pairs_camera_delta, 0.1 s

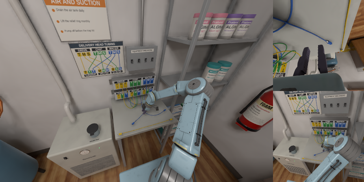R 67 195 823, -35 79 50, 19 58 -79, 22. Camera 734, 0 -81 -59

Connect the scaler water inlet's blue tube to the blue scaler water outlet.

position x=-29 y=+23 z=-7 rotation rx=-1.5 ry=-15.4 rz=-5.2
